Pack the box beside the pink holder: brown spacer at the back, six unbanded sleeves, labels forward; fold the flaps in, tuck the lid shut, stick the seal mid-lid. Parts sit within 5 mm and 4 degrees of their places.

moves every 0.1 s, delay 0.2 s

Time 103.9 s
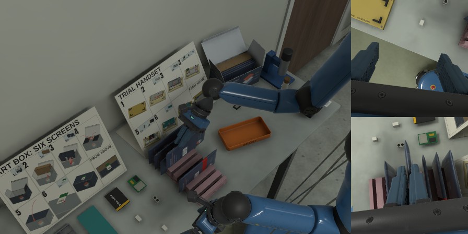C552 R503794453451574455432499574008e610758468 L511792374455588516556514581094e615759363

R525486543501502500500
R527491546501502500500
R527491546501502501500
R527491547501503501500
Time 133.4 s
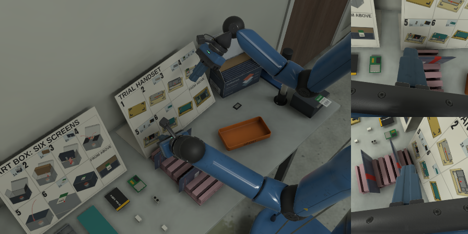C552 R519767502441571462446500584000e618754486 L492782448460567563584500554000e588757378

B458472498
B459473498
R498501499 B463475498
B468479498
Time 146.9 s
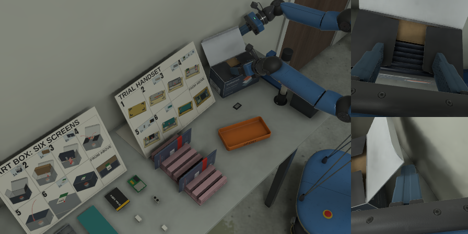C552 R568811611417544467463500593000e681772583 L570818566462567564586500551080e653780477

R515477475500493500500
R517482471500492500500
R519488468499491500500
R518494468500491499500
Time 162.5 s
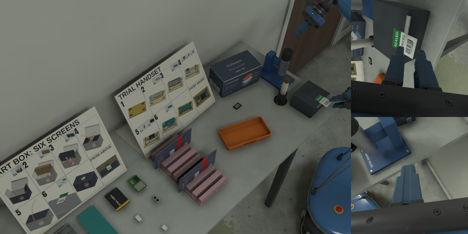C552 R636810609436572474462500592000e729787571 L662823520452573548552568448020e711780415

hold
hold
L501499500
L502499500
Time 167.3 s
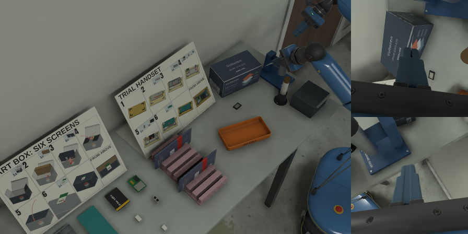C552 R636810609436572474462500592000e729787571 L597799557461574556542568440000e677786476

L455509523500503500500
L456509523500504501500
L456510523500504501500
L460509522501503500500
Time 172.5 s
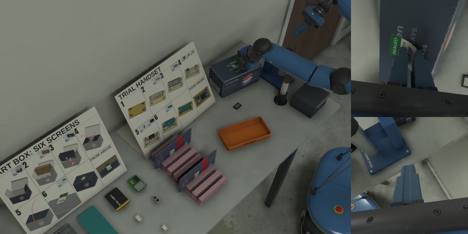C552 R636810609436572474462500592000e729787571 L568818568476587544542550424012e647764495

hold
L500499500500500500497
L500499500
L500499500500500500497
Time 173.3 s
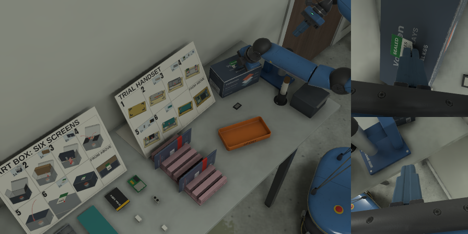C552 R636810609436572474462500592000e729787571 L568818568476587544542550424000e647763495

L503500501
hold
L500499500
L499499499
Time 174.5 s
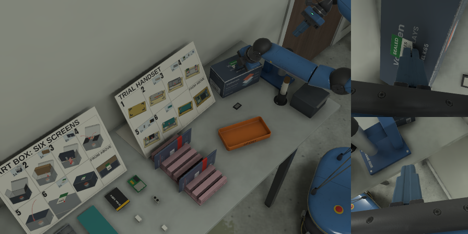C552 R636810609436572474462500592000e729787571 L568818568476587544543550425000e647764495

L503500502
L503500501
L502500501
hold
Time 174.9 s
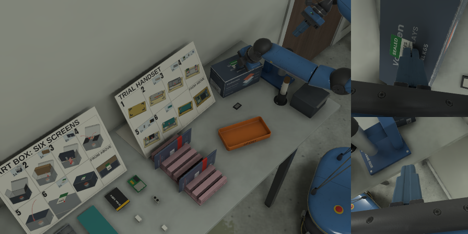C552 R636810609436572474462500592000e729787571 L569819568475587544543550425000e648764495

hold
hold
L501500500500500500512
hold
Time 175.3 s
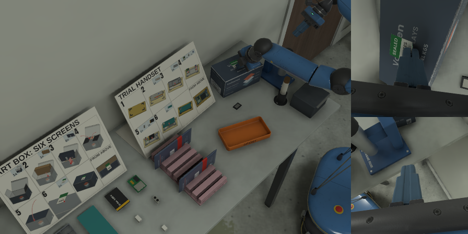C552 R636810609436572474462500592000e729787571 L569819569475587544543550425000e648764495

L501499500
hold
L501501499
hold
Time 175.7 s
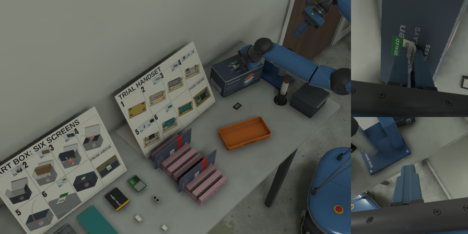C552 R636810609436572474462500592000e729787571 L569818569475586544542550425012e648764495

hold
L500500500
L500499500
hold
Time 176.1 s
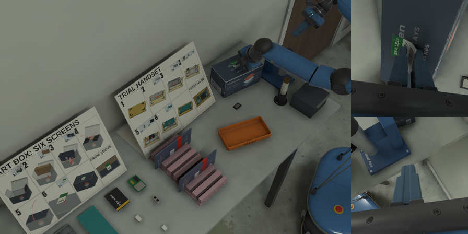C552 R636810609436572474462500592000e729787571 L569818569475586544542550425012e648764495

hold
L501495498
L502491497500500500497
L501493497
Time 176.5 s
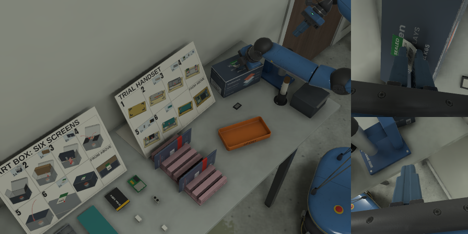C552 R636810609436572474462500592000e729787571 L569818568475587544543550425012e648764495

L500497499
hold
L500499500500500500497
hold
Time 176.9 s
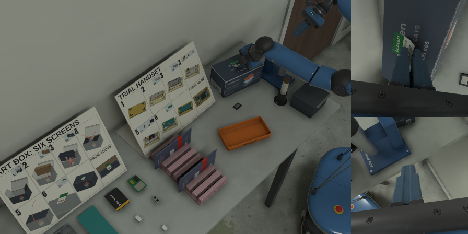C552 R636810609436572474462500592000e729787571 L570816568475587544543550425008e648765495

L501500500500500500497
hold
hold
hold
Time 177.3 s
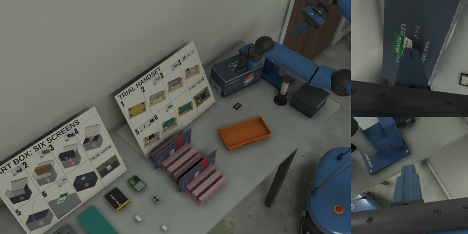C552 R636810609436572474462500592000e729787571 L570816568475587544543550425000e648765495

hold
hold
hold
hold
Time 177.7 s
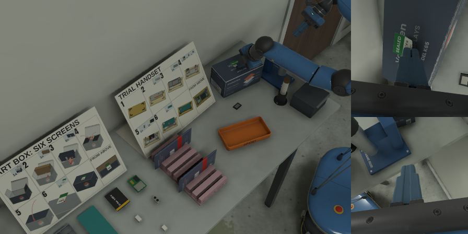C552 R636810609436572474462500592000e729787571 L570816568475587544543550425000e648765495

L499499501
hold
hold
hold
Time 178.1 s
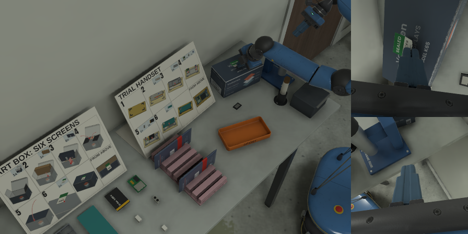C552 R636810609436572474462500592000e729787571 L569816568475587544543550425000e648765495

L501504499
L501508498
L501507499
L500502499500500500512
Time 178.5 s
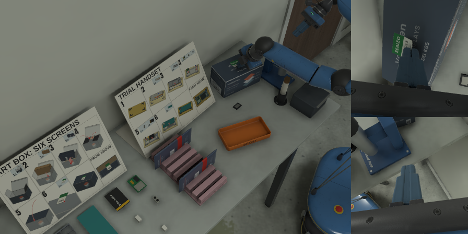C552 R636810609436572474462500592000e729787571 L570817568475587544543550425000e648765495

hold
hold
hold
L500501500
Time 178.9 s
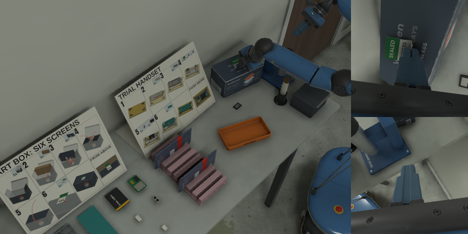C552 R636810609436572474462500592000e729787571 L570818568475586544543550425000e648765494

hold
hold
hold
hold
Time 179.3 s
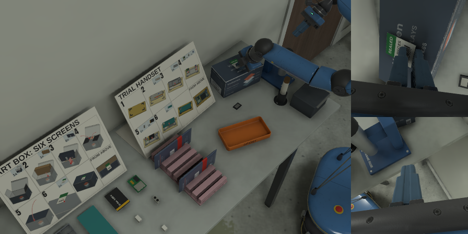C552 R636810609436572474462500592000e729787571 L570818568476587544543550425012e648765495

hold
hold
hold
hold
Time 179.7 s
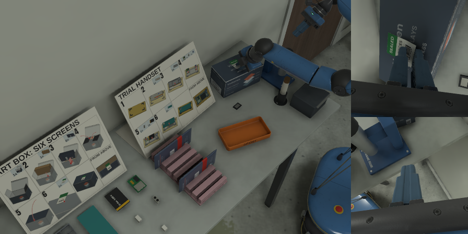C552 R636810609436572474462500592000e729787571 L570818568475587544543550425012e648765495

L500497501
L499495503
L498497504
L498502504
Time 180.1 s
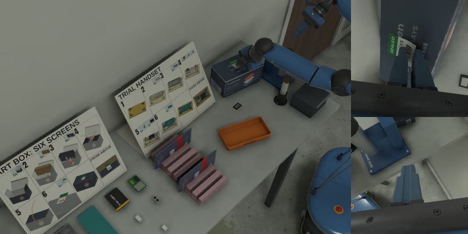C552 R636810609436572474462500592000e729787571 L569817568475587544543550425012e648765495

hold
hold
L500500500
L500500500500500500497
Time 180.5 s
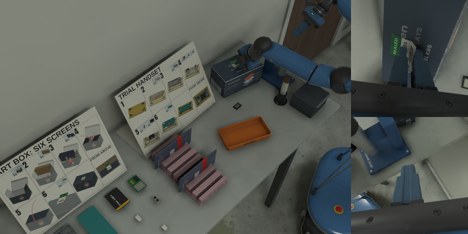C552 R636810609436572474462500592000e729787571 L569818569476587544543550425012e647763496

hold
hold
L500500500500500500497
hold
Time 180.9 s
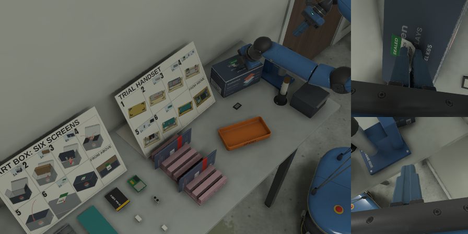C552 R636810609436572474462500592000e729787571 L569818569476587544543550425008e647763496

L500499500500500500497
L500498500
L500495500
L501495499
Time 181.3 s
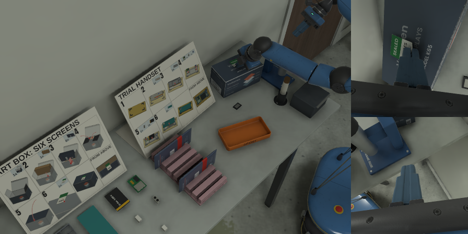C552 R636810609436572474462500592000e729787571 L569818570476587544543550425000e647763496

L503498497
L503500496
hold
hold
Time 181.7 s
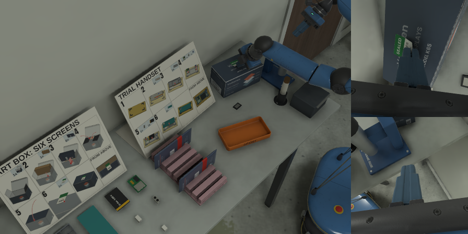C552 R636810609436572474462500592000e729787571 L569817569476587543543550425000e648764495

hold
hold
L499501499497500498500
L498503499493500496500
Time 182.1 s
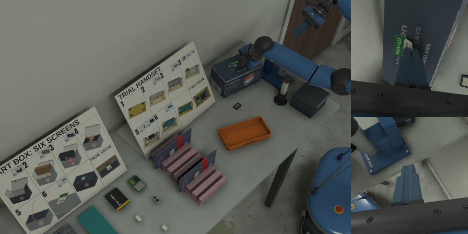C552 R636810609436572474462500592000e729787571 L569817569476587544543550425000e648764495

L498504500492500496500
L499505500493500496500
L501503500495500498500
L502500501
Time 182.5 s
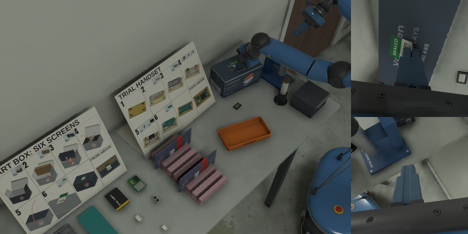C552 R636810609436572474462500592000e729787571 L569819568481592534545539420000e643757500

hold
hold
hold
hold
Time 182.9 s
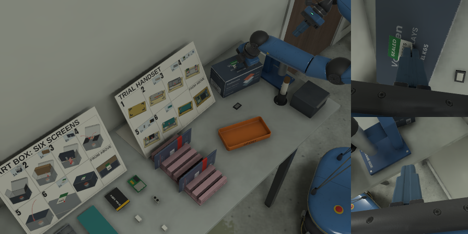C552 R636810609436572474462500592000e729787571 L569819569481593533545538419000e643756501

R479499492500499500500 L501500500
R458497484500498499500
R449496482501497499500
R449497482501497499500 L500500500500500499500
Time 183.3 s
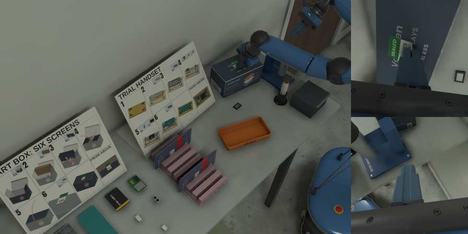C552 R627810606437572473460500592000e724785573 L570818569481593533545538419000e643757501

R450497481500498499500 L500500500
R451498481500498500500
R451502482501498500500
R451506482501498499500
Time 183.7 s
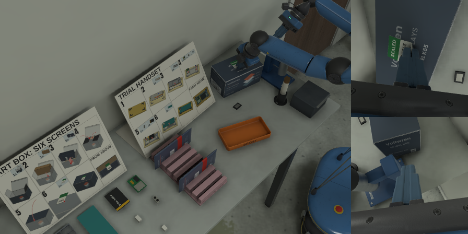C552 R605809598439573470457500590000e709778576 L569819569482593532546537419000e643756501

R452511482500498499500
R456516484500498500500
R471518489
R488516495
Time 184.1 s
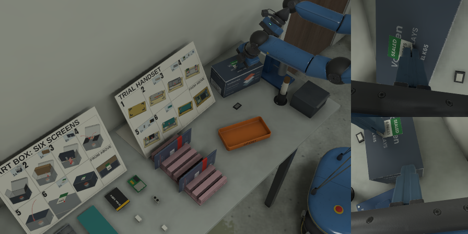C552 R584814591441574468453501588000e692767577 L569819569482593533546537419000e643756501

R498510500
hold
L502499501
R501502500 L503501502
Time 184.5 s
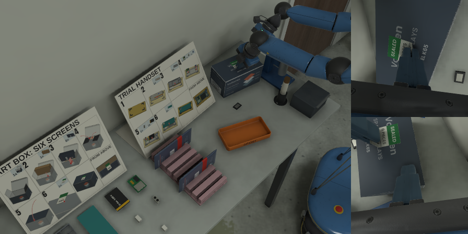C552 R580818589441574468453500588000e688764578 L569819569482593533546537419000e643756501

L501501501
L499500500
hold
hold
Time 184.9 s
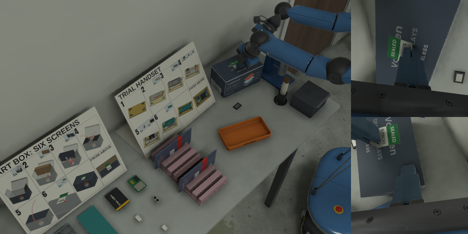C552 R580818589441574469453500588000e689764578 L570819569482593532546537419000e643756501

L499500500500500500512
hold
hold
hold
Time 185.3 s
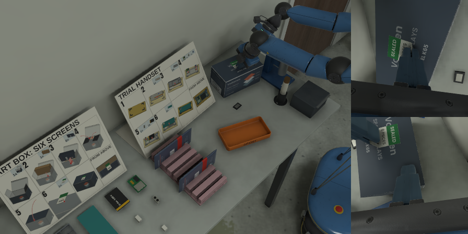C552 R580818589440574469453500588000e689764578 L570819569482593532546537419000e643756501

hold
L500500499
hold
hold
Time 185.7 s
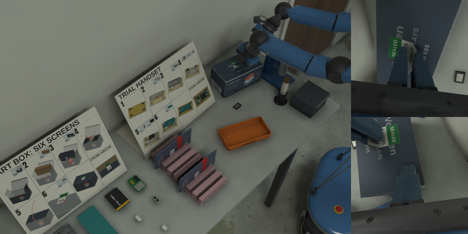C552 R580818589440574469453500588000e688764578 L569819569482593532546537419012e643756501

hold
hold
L500498500505500503500
L501496499510500506500
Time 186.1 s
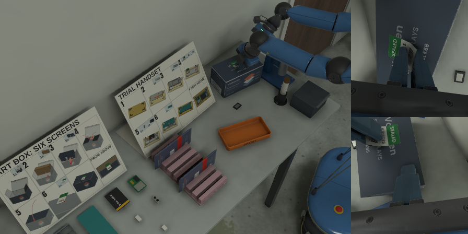C552 R580818589440574469453500588000e689764578 L569819569482593532546537419012e643756501

L502496497512500507500
L501496498512500507500
L501497499512500507500
L501497499512500507500
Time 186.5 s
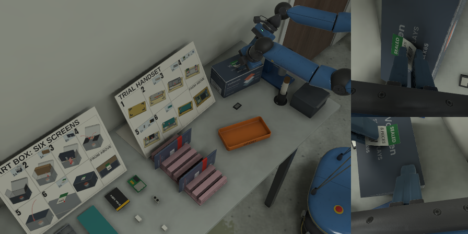C552 R580818589440574469453500588000e688764578 L570817568473584547541554427012e650767493

L500498499508500504500
hold
hold
L500500500500500500497
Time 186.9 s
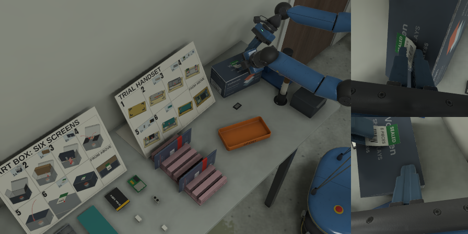C552 R580818589440574469453500588000e688764578 L570816567468576556538564434012e654772489

hold
hold
L500500500500500500497
hold
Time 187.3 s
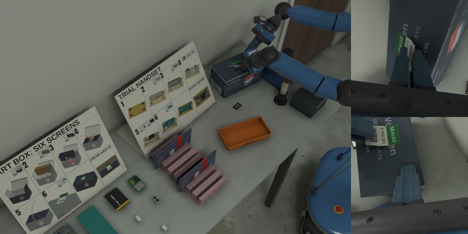C552 R580818589440574469453500588000e689764578 L570816567468576556538564434008e654772489

L500500500500500500497
hold
hold
hold
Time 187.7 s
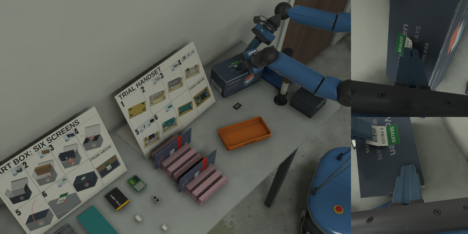C552 R580818589440574469453500588000e689764577 L570816567468576556538564434000e654772489

hold
L501503500
L502506500
L503505501500499500500
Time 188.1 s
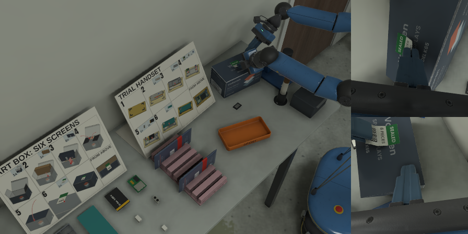C552 R580818589440574469453500588000e689764578 L570817567468576556538565434000e654772489

L503502502
L500500501
L498500499
L497500498
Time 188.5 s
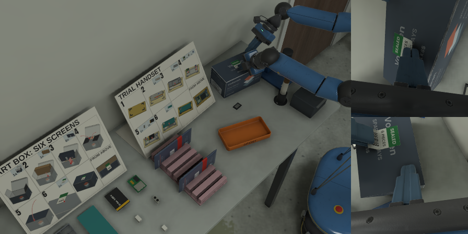C552 R580818589440574469453500588000e689764578 L571818568468576556538565434000e655773489

R501501500
R498495496500499501500
R494490490499498504500
R489491482498496509500
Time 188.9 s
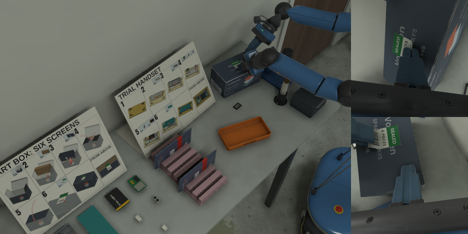C552 R580817589440573468453500588000e689764577 L570818568468576556538565434000e654772489

R485496475498495513500
R483499475498496512500
R484500479498497509500
R485502484499498505500
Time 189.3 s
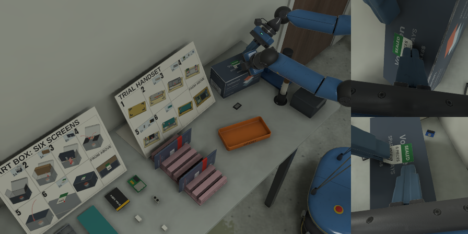C552 R574815579432562462448495585000e688765575 L570818567468576556538565434000e654772488

R487504489
hold
R498500498
hold
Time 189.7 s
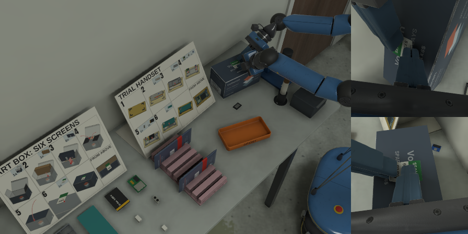C552 R569816574430559461447493584000e683760574 L570818567468576556538565434000e654772488

hold
hold
hold
R501500501
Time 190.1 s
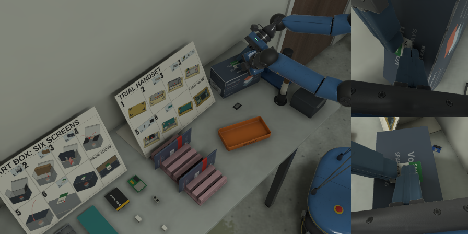C552 R569816574430559461447493584000e683760574 L570818567468576556538565434000e654772488

hold
hold
hold
R504501503
